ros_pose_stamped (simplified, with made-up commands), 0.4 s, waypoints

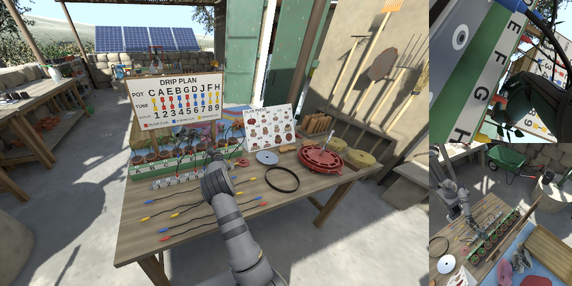R 740 -133 944, 73 -61 -29, 67 71 20, 9, tips 11 24 89, 15 54 91, 5 37 53. Base. Head -20 34. Camera 24 129 1512, 78 -28 -57, -34 -94 0
pose: {position: {x: 0.7397, y: -0.1326, z: 0.9436}, orientation: {x: 0.352, y: 0.722, z: -0.144, w: 0.578}}
gripper: {position: 0.0090}
thumb: {thumb_x: 0.0106, thumb_y: 0.0238, thumb_z: 0.0895}
index: {index_x: 0.0154, index_y: 0.0535, index_z: 0.0914}
middle: {middle_x: 0.0051, middle_y: 0.0374, middle_z: 0.0534}
base: {forward: 0.0000, left: 0.0000, turn_left: 0.000}
head: {pan: -0.346, tilt: 0.601}

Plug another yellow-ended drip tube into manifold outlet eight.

pose: {position: {x: 0.5688, y: -0.1359, z: 0.9604}, orientation: {x: 0.491, y: 0.758, z: -0.174, w: 0.393}}
gripper: {position: 0.0117}
thumb: {thumb_x: 0.0136, thumb_y: 0.0222, thumb_z: 0.0904}
index: {index_x: 0.0147, index_y: 0.0566, index_z: 0.0915}
middle: {middle_x: 0.0051, middle_y: 0.0364, middle_z: 0.0621}
base: {forward: 0.0001, left: -0.0002, turn_left: 0.000}
